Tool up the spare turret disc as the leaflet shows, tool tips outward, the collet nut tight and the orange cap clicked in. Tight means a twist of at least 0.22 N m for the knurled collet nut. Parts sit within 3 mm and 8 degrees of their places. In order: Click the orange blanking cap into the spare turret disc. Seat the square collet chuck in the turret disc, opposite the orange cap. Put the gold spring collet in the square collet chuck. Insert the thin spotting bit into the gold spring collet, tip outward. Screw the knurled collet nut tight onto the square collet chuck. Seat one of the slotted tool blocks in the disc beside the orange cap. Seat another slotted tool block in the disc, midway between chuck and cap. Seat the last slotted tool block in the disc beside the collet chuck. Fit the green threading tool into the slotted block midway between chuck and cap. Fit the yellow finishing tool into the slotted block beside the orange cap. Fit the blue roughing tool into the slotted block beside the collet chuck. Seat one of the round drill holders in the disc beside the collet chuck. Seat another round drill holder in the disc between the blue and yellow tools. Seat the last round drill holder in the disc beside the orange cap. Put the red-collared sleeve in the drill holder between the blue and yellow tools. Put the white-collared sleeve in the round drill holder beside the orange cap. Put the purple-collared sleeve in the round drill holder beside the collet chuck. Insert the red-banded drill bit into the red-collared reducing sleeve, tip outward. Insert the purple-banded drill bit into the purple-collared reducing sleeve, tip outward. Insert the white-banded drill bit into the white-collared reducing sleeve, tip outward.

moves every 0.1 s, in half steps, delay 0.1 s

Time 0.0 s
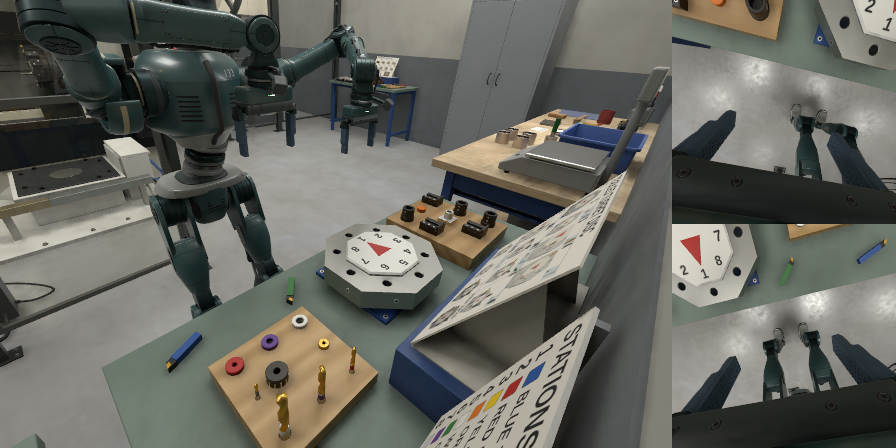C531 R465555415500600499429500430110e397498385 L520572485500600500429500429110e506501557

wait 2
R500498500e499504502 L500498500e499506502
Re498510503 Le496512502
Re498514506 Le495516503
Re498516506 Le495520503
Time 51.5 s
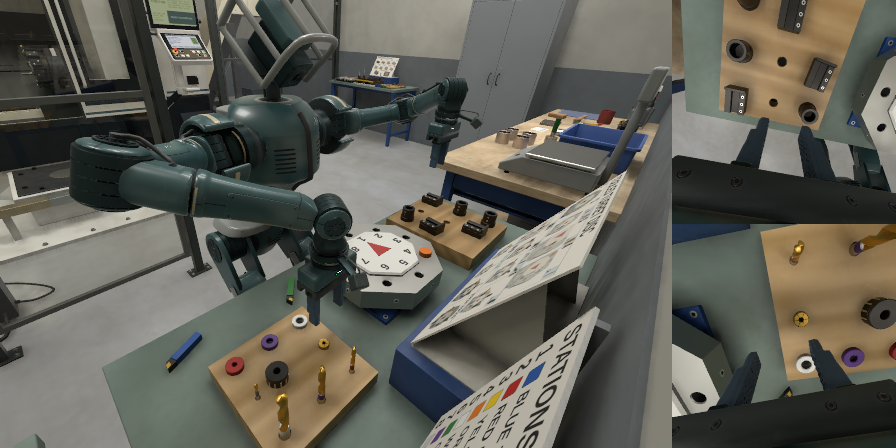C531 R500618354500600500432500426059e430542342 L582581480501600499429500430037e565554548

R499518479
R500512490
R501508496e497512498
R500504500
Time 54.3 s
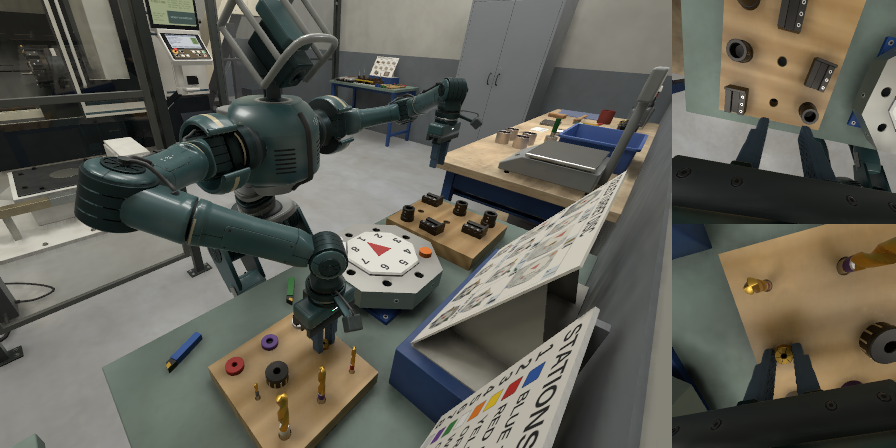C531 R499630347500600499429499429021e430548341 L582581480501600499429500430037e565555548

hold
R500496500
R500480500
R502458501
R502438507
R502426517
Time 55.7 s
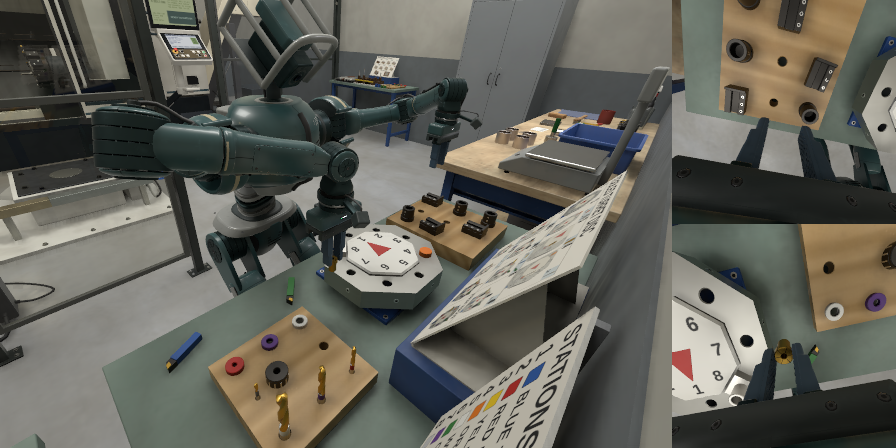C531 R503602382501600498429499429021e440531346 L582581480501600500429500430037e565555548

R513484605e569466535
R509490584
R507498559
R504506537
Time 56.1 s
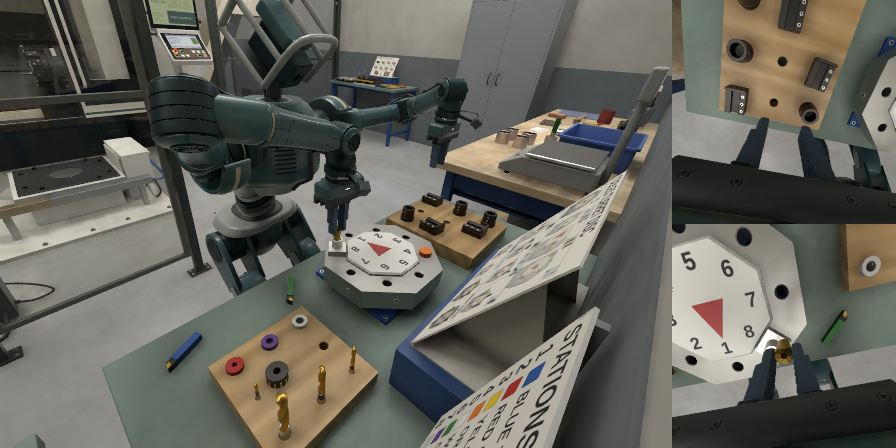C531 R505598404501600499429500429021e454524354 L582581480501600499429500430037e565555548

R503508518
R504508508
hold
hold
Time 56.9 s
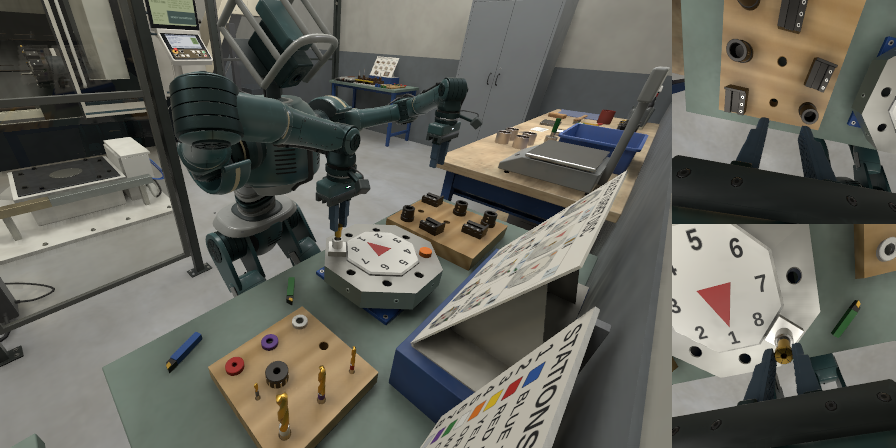C531 R506601410501600499429500429021e459524356 L582581480501600499429500430037e565555548

R500522503
R500524500
R500524500
R500518500
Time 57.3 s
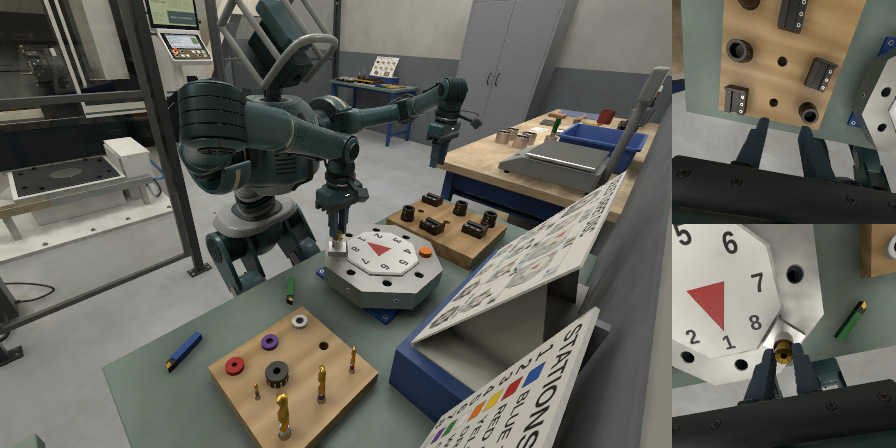C531 R506606410502600499429500429021e461526356 L582581480501600499429500430037e565555548

R500512500
hold
hold
R500502500500500500513
hold
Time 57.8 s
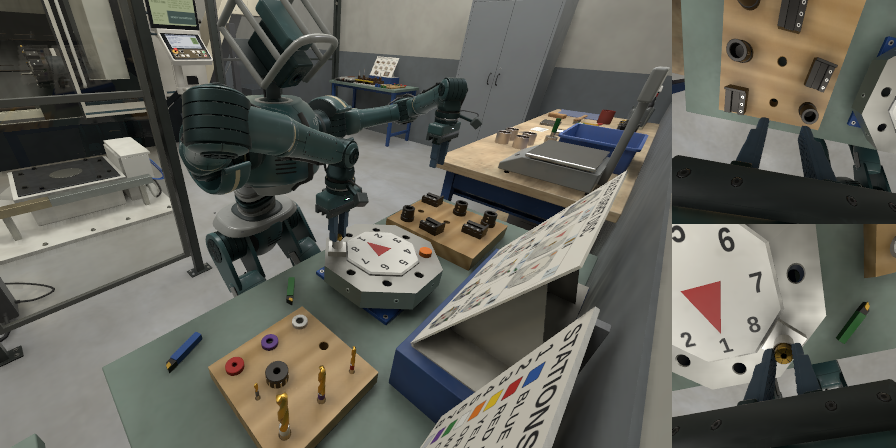C531 R506608410502600499429500429021e462527355 L582581480501600499429500430037e565555548

hold
hold
R500496500
R500482497
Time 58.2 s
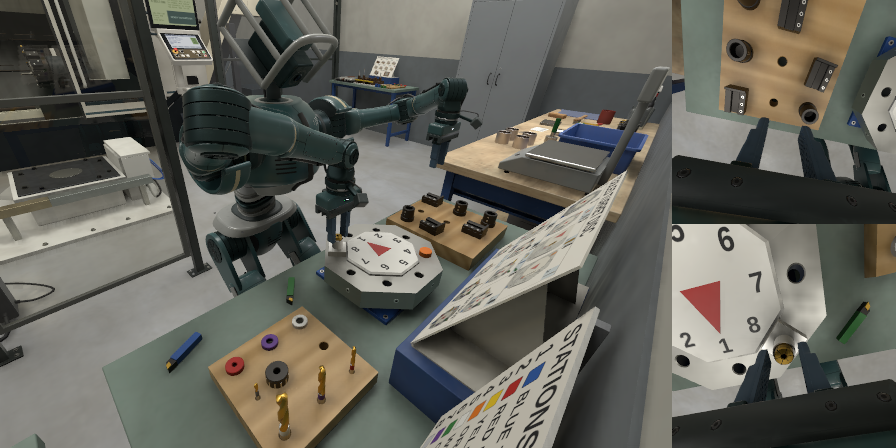C531 R506608410502600499429500429034e462527356 L582581480501600499429500430037e565555548

R498466493500502500500e480480502
R492466471500508500500
R485476442500514500500
R475494413500522500500
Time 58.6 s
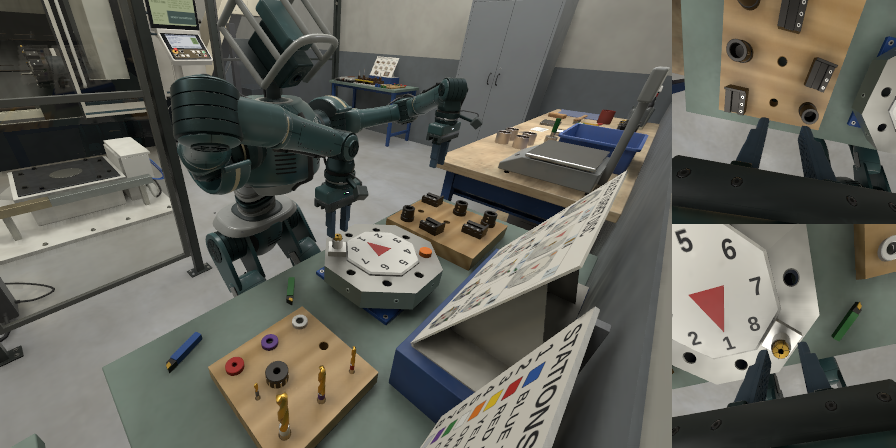C531 R505603407502600499428500431034e457524355 L582581480501600499429500430037e565555548

R467508394500526500500
R463514389500530500500e401534467
R462518388500530500500e403534477
R462518388500530500500e410536484
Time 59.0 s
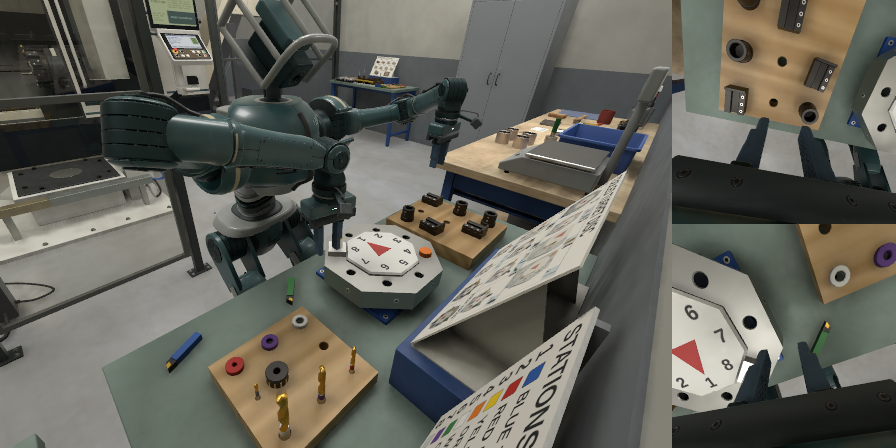C531 R499603386501600499416501446034e438530346 L582581480501600499429500430037e565555548

R459520388499530502500e413540490
R457520387499530502500e423546494
R456520388499530502500e428554497
R455518390500530500500
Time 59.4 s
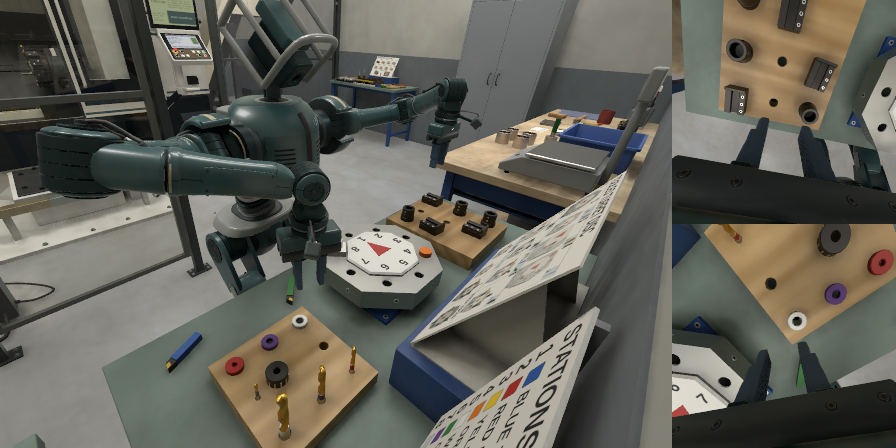C531 R490608362501600499406501466034e419540343 L582581480501600499429500430037e565555548

R453518389500530500500
R454520391499530502500
R454520397499528502500
R460518412497522500500
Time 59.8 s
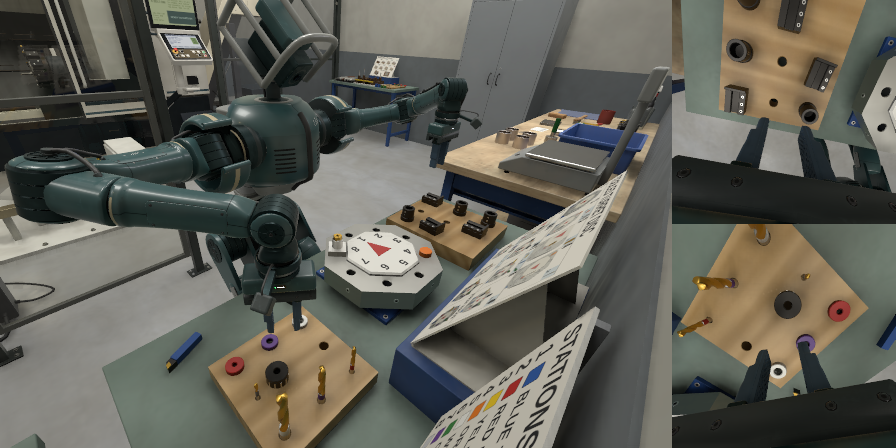C531 R480612338500600500401500488034e406549344 L582581480501600499429500430037e565554548

R467518433497516500500
R479516455
R488516473
R496512486500502500500
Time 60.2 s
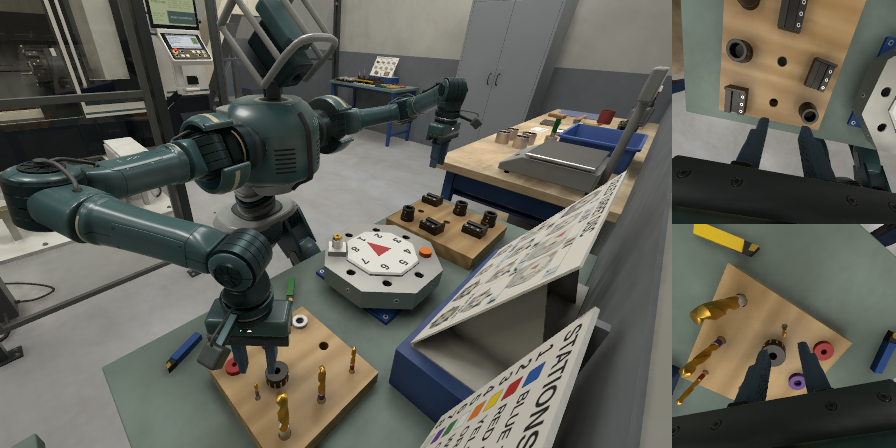C531 R473616323500600500400500500034e403552345 L582581480501600499429500430037e565554548

R498508496
R500504500
R500502500
hold
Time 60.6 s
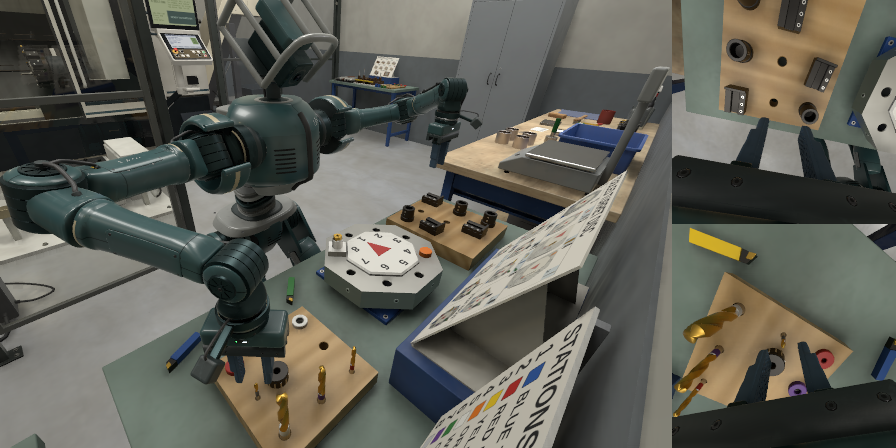C531 R472618321500600500400500501034e403553345 L582581480501600499429500430037e565554548

hold
R501514498499498502486
R502530497
R500542497
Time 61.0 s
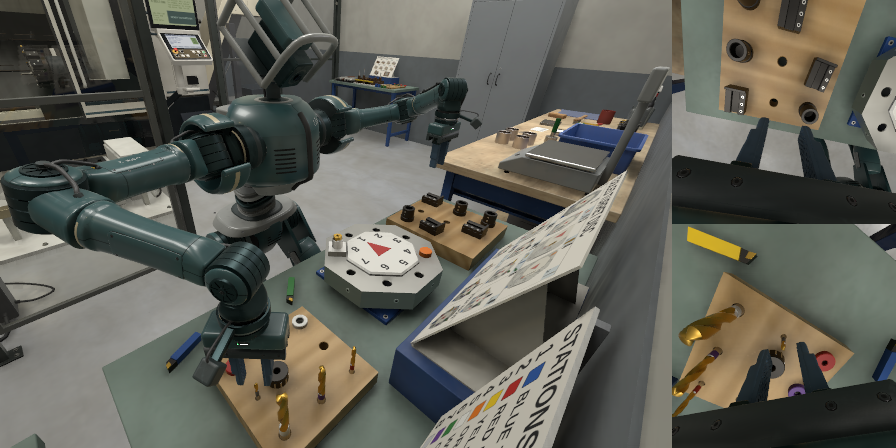C531 R473621321499600499400499500022e404553345 L582581480501600499429500430037e565554548

R498544499
R500534500
R502522501
R500514500e501512498
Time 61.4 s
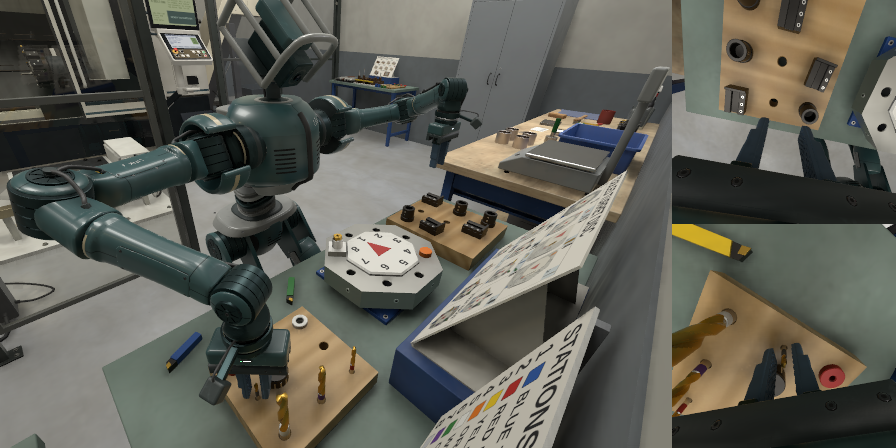C531 R473628321499600499400499500020e405554344 L582581480501600499429500430037e565554548

R500510500e497510500
Re497506500
hold
hold
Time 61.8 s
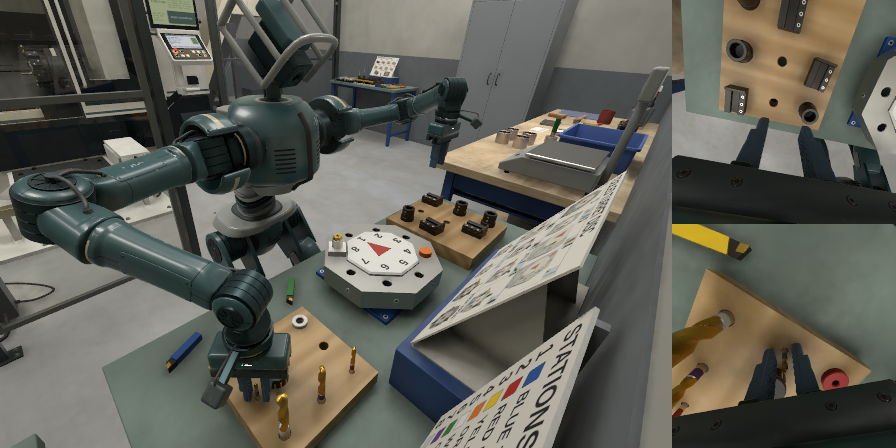C531 R473629321499600499400499500020e405556344 L582581480501600499429500430037e565554548

hold
R500500500500500500480
hold
hold
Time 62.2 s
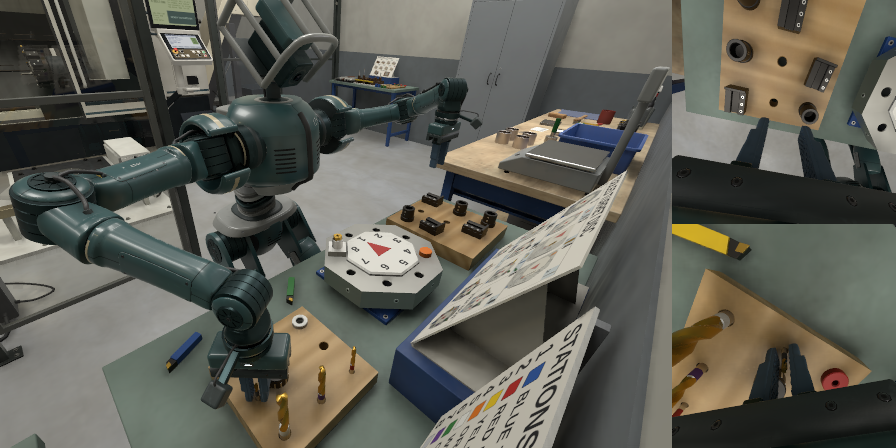C531 R473630321499600499400499500009e405556344 L582581480501600499429500430037e565554548

hold
hold
hold
R500488500
R500470500
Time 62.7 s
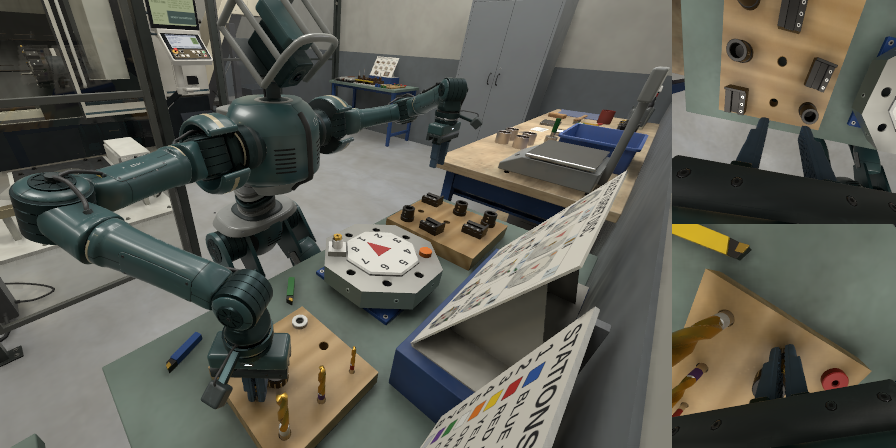C531 R473629321499600499400499500006e405556344 L582581480501600499429500430037e565554548

R500452500
R502440501
R508430512
R518424532
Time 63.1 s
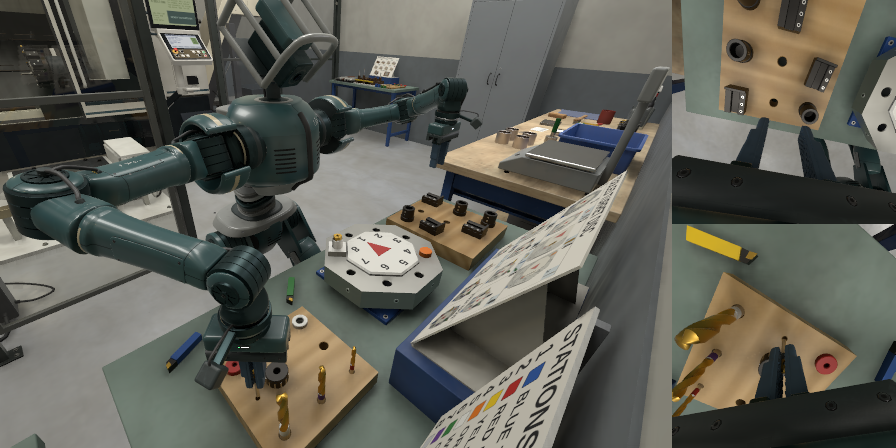C531 R473616321499600499400499500006e403554345 L582581480501600499429500430037e565554548

R529428559
R539440585
R545454600e528472494
R548468607e539466493
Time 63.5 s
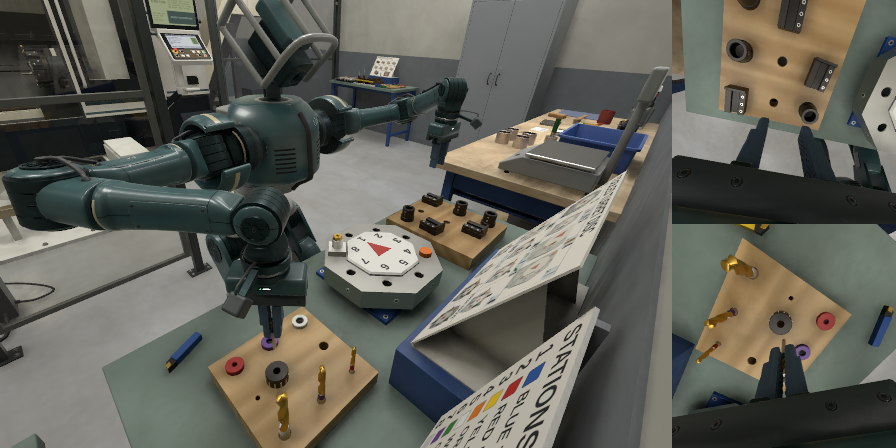C531 R480604335499600498400499500006e405551344 L582581480501600499429500430037e565554548

R548476610e547466492
R548482613e557468492
R547484614e566468494
R544484615e572462499
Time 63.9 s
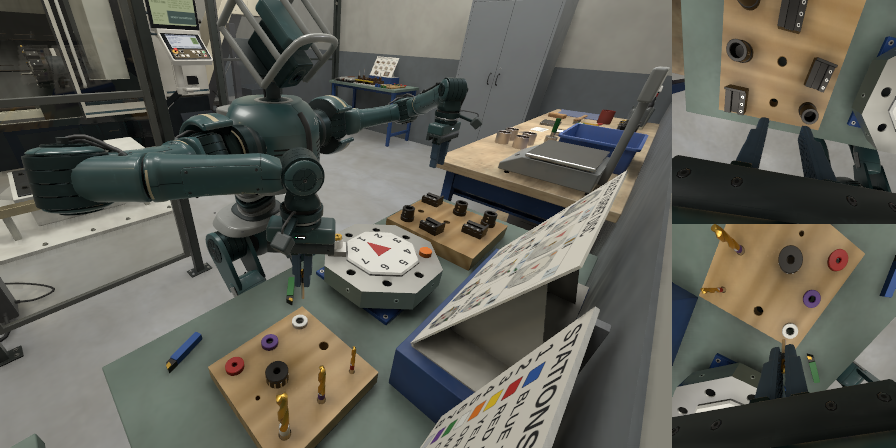C531 R490599359499600498400499500006e416544343 L582581480501600500429500430037e565554548

R541484615e580458505
R541482615e585454512
R540482616e592454520
R539484615e594458526
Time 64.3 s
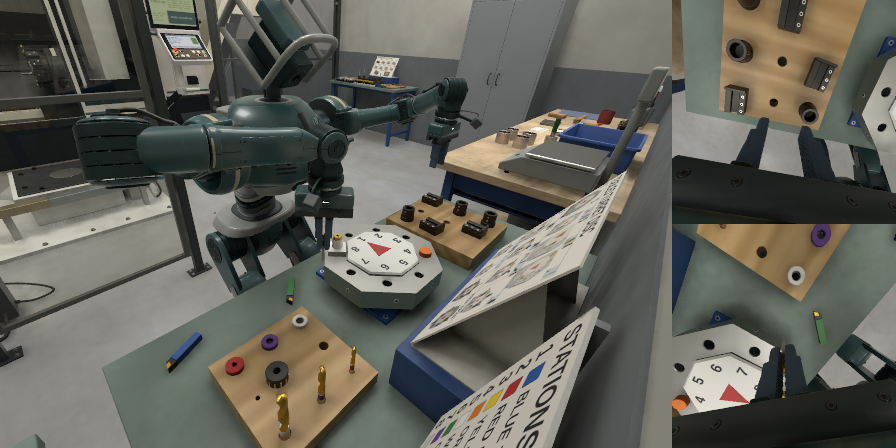C531 R499595384500600498400500500006e433535344 L582581480501600500429500430037e565555548

R534488604e587464531
R528492586e572470532
R520498565502502497500
R513504541
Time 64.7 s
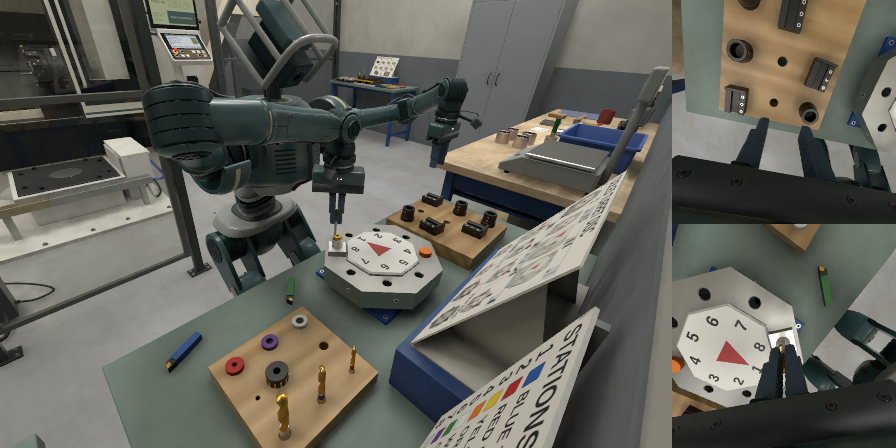C531 R505592405500600498400500500006e452526352 L582581480501600499429500430037e565555548

R507508523
R504508511
R502506504
R502504501
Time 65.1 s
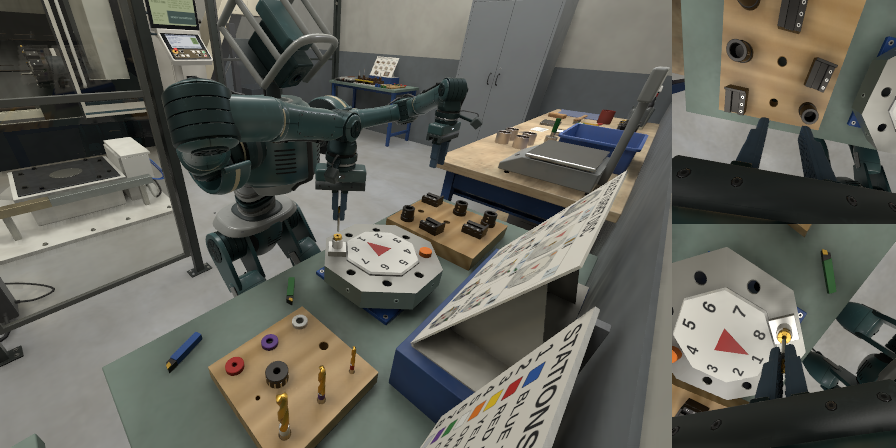C531 R506594409501600499400501501006e457525354 L582581480501600499429500430037e565555548

hold
hold
hold
R500508500502498501500
R498516499
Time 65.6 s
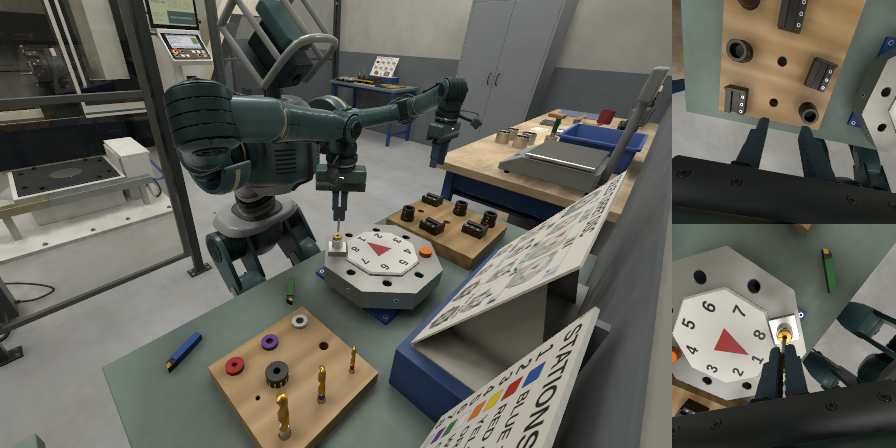C531 R506595410501600500400501500006e458526354 L582581480501600499429500430037e565555548

R498518499
R500520500
R500528500
R500534500
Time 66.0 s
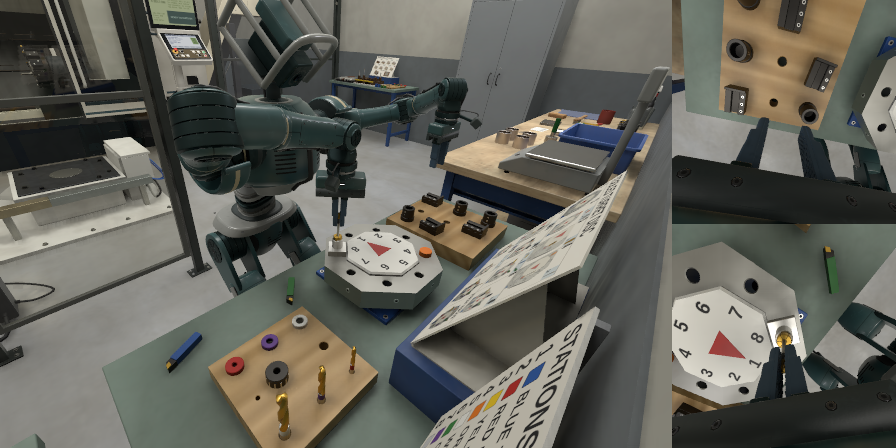C531 R506599409501600500400501500006e459528354 L582581480501600499429500430037e565555548

R500530500
R499522502
R500514500
R500508500
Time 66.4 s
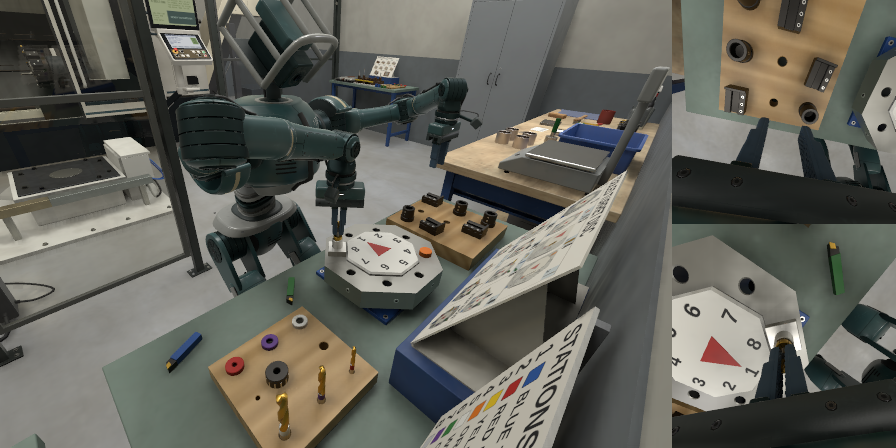C531 R506605410501600500400501500006e461530353 L582581480501600499429500430037e565555548

R500504500
R500502500
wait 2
R500500500500500500540
R500500500500500500540
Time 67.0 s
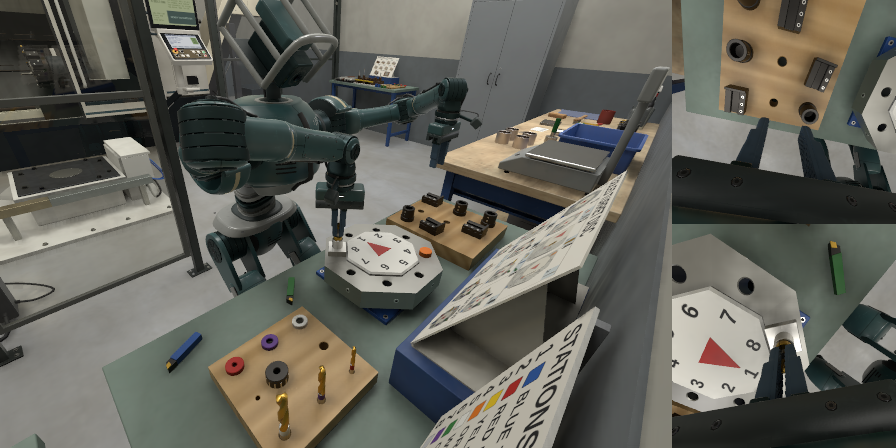C531 R506605410501600500400501500006e461531353 L582581480501600499429500430037e565555548

R500500500500500500540
R500500500500500500540
R500500500500500500532
hold
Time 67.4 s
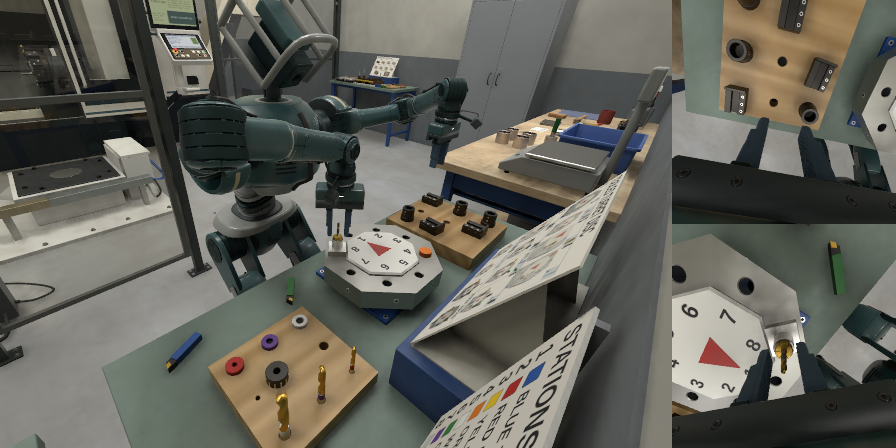C531 R506605410501600500400501500035e461531353 L582581480501600499429500430037e565555548

hold
hold
hold
hold
R500490500
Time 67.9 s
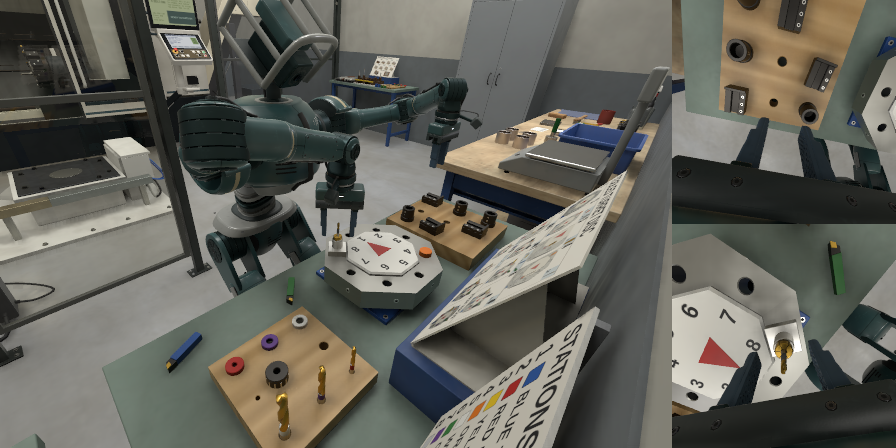C531 R506605410501600500400501500058e461531353 L582581480501600499429500430037e565555548

R500470500
R500452497
R498440496e478472505
R493450477500496503500e465480495
